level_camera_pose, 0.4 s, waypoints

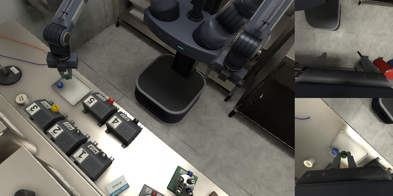R -293 765 526, -8 99 -8, 99 9 9, 20. L 349 675 460, 0 100 0, 77 0 -64, 110. Camera 840, 7 87 49, 100 -8 0
R427691382492599492599509509020 L587669365500600500577500436110

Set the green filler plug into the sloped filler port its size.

R440680358458576450588547499000
